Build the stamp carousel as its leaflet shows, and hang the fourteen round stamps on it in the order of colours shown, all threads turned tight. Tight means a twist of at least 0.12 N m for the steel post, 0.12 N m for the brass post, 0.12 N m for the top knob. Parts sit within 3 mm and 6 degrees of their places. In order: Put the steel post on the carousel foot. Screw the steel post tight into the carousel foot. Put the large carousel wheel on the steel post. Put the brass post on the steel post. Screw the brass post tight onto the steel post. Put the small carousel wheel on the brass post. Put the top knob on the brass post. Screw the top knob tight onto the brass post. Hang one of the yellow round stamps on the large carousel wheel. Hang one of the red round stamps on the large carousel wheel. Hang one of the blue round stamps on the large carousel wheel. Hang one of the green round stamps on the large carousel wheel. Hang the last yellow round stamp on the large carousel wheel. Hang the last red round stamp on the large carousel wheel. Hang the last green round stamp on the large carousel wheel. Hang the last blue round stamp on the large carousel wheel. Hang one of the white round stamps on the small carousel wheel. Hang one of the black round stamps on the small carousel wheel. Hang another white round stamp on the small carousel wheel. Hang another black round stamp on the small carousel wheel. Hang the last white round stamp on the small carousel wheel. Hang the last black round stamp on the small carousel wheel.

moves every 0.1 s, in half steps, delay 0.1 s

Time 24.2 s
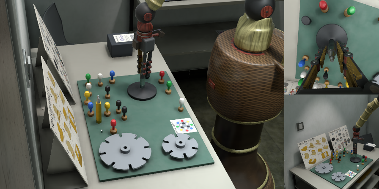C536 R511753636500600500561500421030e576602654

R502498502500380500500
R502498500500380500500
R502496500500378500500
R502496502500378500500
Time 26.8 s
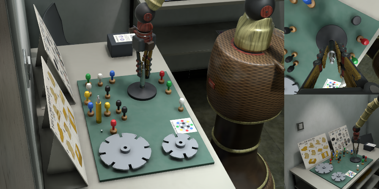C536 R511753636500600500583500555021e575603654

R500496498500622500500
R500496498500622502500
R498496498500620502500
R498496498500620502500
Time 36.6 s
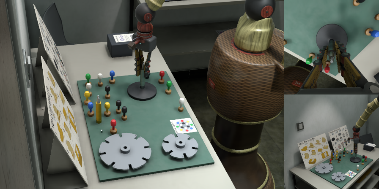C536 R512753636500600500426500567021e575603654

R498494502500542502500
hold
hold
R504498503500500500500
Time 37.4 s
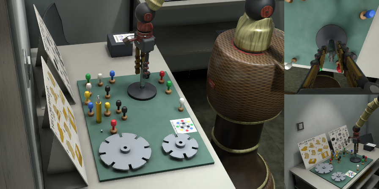C536 R511753636500600500454500589031e576602654

R502496502500446500500
R502496502500416500500
R502498502498396500500
R502498502498384500500
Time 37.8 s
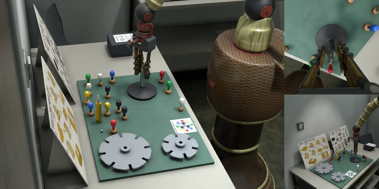C536 R511753636500600500422499563031e576602654

R502498502500380500500
R500496502500380500500
R502496500500380500500
R502496502498380500500
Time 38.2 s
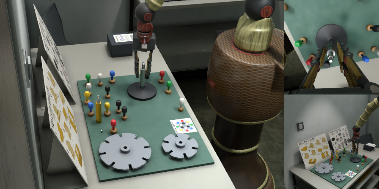C536 R511753636500600500401500486031e576602654

R502498502498380500500
R502498502500380500500
R502498502500380500500
R502496502500380500500
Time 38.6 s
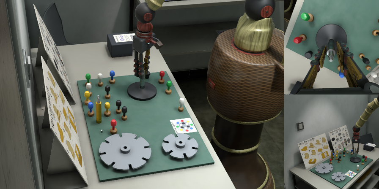C536 R511753636500600500444500417031e576603654

R500496502498380500500
R502496502500380500500
R502498502500380500500
R502498502500380500500
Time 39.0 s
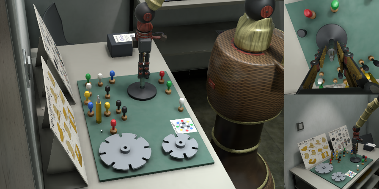C536 R511753636500600500523500403031e576602654

R502498500498380500500
R502496502498380500500
R502496502500380500500
R502496502500380500500
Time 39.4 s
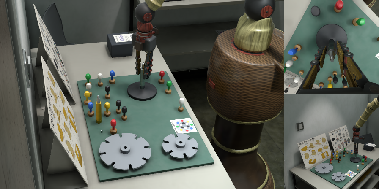C536 R511753636500600500587500451031e576603654

R502498500500380500500
R502498502498380500500
R502498502498384500479
R502496502500402502500
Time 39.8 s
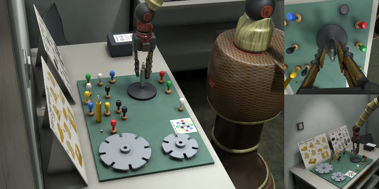C536 R511753636500600500595500531031e575603654

R502496502500426502500
R502496500500458500500
hold
hold
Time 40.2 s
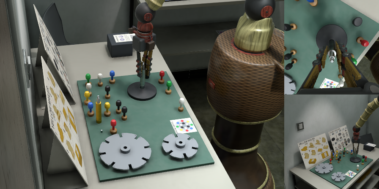C536 R511753636500600500573500569021e576602654

hold
hold
hold
R500498502500524502500
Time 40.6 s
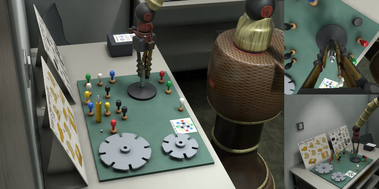C536 R511753636500600500573500569020e576603654

R500498502500552502500
R500498502500580500500
R500498502500598500500
R500496502500608502500
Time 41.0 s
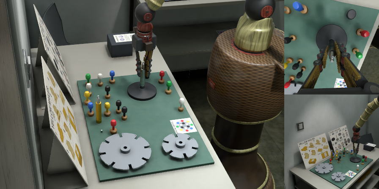C536 R511753636500600500593500537020e575603654

R500496502500610502500
R500496500500610500500
R500496500500610500500
R500496500500610502500
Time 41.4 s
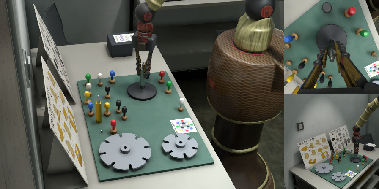C536 R511753636500600500593500464020e576603654

R498496500500610502500
R498496500500610502500
R498496500500610500500
R498496502500610500500
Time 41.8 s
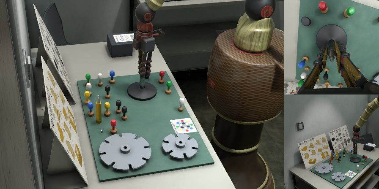C536 R512753636500600500544500410020e576603654

R498496502502610500500
R498496502502610502500
R498496502502610502500
R498496502500610502500
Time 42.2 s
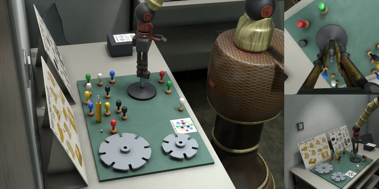C536 R512753636500600500471500404020e575603654

R498496502500608502500
R498496502502602502500
R498496502502592502500
R498496502500576502500
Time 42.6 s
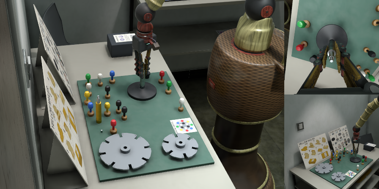C536 R512753636500600500415500447020e575603654

R498496502500562502500
R498496502500556502500
R498496502500554502500
R498496502500554502500
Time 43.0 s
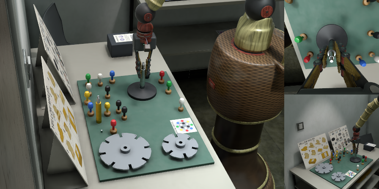C536 R512753636500600500401500487020e575603654

R498496502500554500500
R498496502500554500500
R498496502500554502500
R498496502500554502500
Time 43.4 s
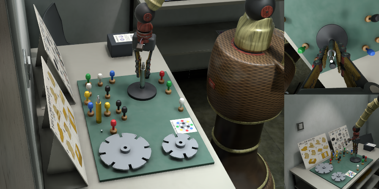C536 R512753636501600500402500522021e575603654

R498496502500550502500
R498496502500534500500
R498496502500516502500
hold
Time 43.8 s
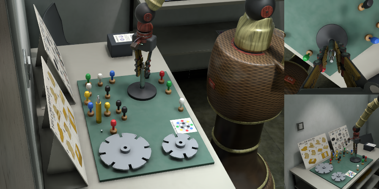C536 R512753636500600500412500548020e575603654

R498496502500502502500
hold
hold
R498496502500524502500
R498496502500544502500
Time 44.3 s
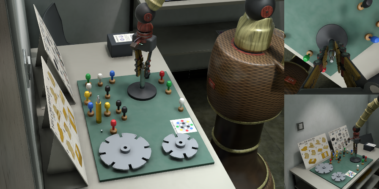C536 R512753636500600500413500549020e575603654

R498496502500552500500
R498496502500548500500
R498496502500542502500
R498496502500534502500
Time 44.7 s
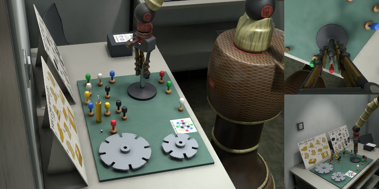C536 R511753636501600500433500574021e575603654

R498494502500520502500
hold
hold
R502496502500500500500
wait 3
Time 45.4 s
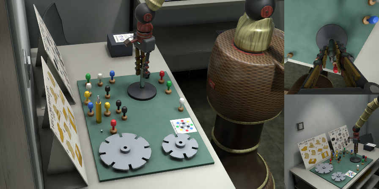C536 R511753636500600500442500581020e575603654

R502496502500500500512
hold
hold
hold
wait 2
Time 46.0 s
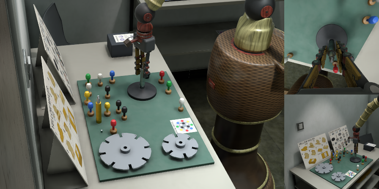C536 R511753636500600500442500581029e575603654

R502498502500500500522
R502484502500498502500
R500466502500492502500
R500436502500478502500
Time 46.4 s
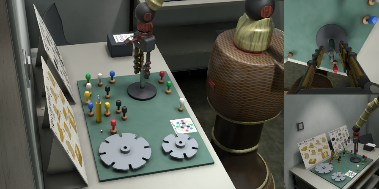C536 R511751636500600500441500581047e576602654

R500410502500464500500
R499396496498454500500
R498398488498450498500
R496426465500448498500
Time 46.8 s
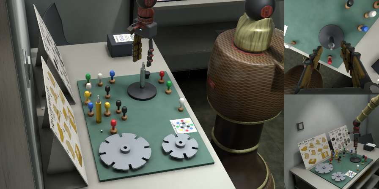C536 R511734635499600500423500564054e585595656

R490462439500448498500
R486500414500448500500
R484524402500450500500
R483534396500450500500
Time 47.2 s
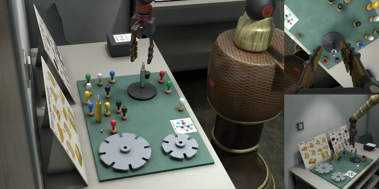C536 R509729622499600500405499532054e587593653

R484534394500452500500
R483534394498452500500
R485534396498452502500
R483536396498452502500
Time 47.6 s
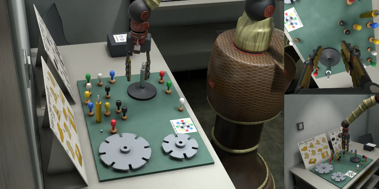C536 R505736601500600501400500499054e579601641

R483534396498452502500
R483536396496452499500
R483536396496452499500
R481536395498452502500
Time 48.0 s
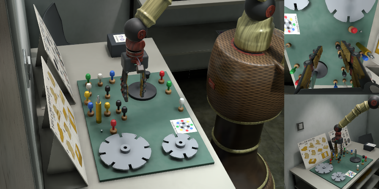C536 R502744579500600501406501466054e572610628

R484534394498452502500
R485534394498452502500
R483534396498452502500
R483534400498452502500
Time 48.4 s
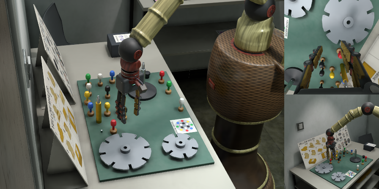C536 R498751558500600501422500437054e567622615

R482532402498454500500
R487526421498464500500
R491518448498476502500
R496506475496486501500
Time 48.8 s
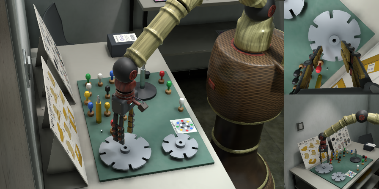C536 R495758539500600501443501418054e563637604

hold
hold
hold
hold
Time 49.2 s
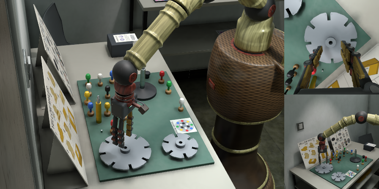C536 R495758537500600500447500415054e563639602

hold
R504506503
R506516503
R510536504
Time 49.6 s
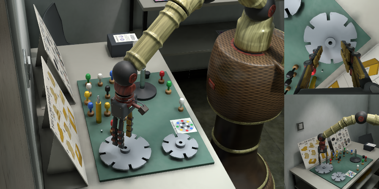C536 R495759537500600500446499416054e562640602

R508544501
R508542503
R504528503500500502475
R503514505
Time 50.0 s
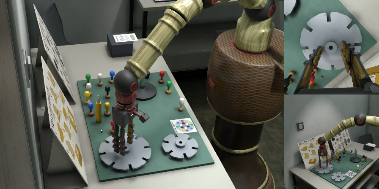C536 R496768537500600500446500416054e562644600

R502504502500500500500
hold
hold
hold
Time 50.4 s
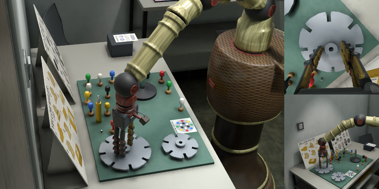C536 R496770537500600500446500416051e561646600

hold
hold
hold
hold
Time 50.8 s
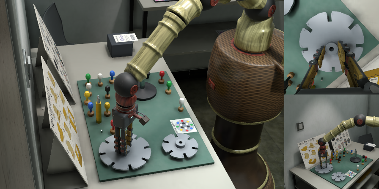C536 R496770537500600500446500416036e561646600

R502478502500500500492
R501456504
R501420506
R506394515
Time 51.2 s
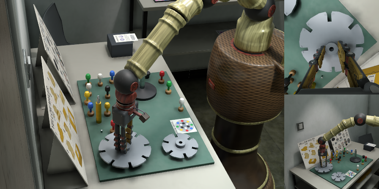C536 R496765537500600500446500416036e562643601

R507380532
R509386552
R513406577
R515424594
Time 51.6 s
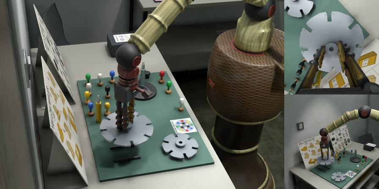C536 R497744544499600500447499416036e566628607

R518446609
R521464617
R522478621
R520482623
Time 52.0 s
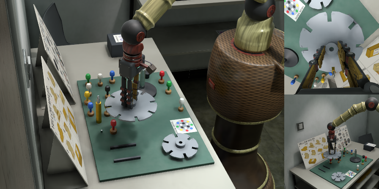C536 R501735566499600499446499416036e572613620

R520484621
R522484623
R522484623
R520484623
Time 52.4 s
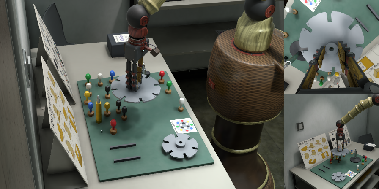C536 R504732590499600499446499416036e577603634

R520484623
R520484623
R520484623
R520486619
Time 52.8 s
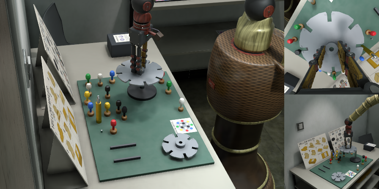C536 R508730614500600499446499416036e583597646

R518490611
R517496594
R510510562
R505520531
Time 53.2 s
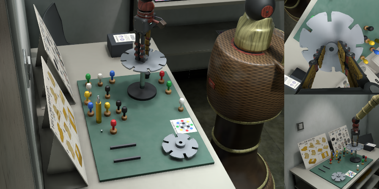C536 R512729634500600500446500416036e589592656

R502518511
R502506502500500500500
hold
hold
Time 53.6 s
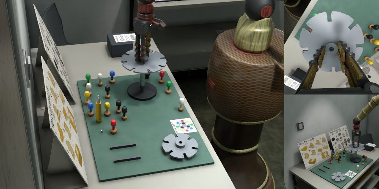C536 R512732636500600500446500416036e587593657

hold
R500498502
R498502502
R497506504
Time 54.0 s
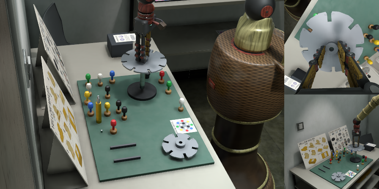C536 R512732636500600500446500416036e587593657

R499508504
R502508502
R502506502
R502506502
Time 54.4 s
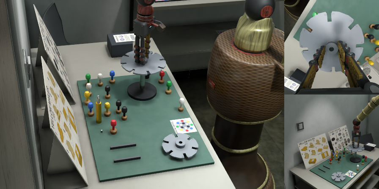C536 R511735636500600500446500416036e586594657

R502508502
R502508502
R502508502
R502506502
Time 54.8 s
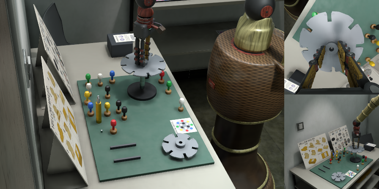C536 R511737636500600500446500416036e585595656

R502508502
R502508502
R502508502
R502508502
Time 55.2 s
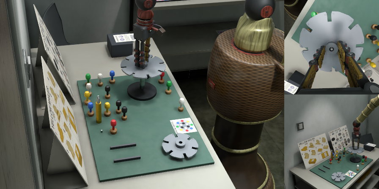C536 R511739636500600500446500416036e583596656

R502508502
R502508502
R500508502
R500506502
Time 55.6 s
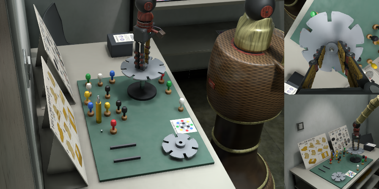C536 R511742636500600500446500416036e582597656

R502496502
hold
hold
hold
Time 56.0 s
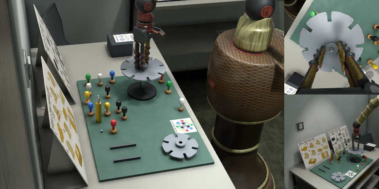C536 R511742636500600500446500416036e582598656

hold
hold
R502496502500500500511
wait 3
R502498502
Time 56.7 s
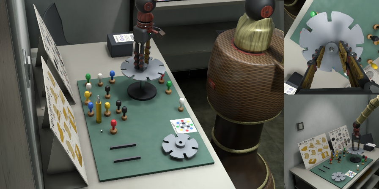C536 R511742636500600500446500416046e582597656

hold
hold
R500486502500498502500
R500470500500494502500
R492456488500488500500
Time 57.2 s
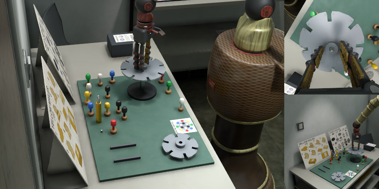C536 R511742636500600500447500415047e582597656

R480456472500484500500
R458470448500480500500
R440488425500478500500
R428502411498478498500
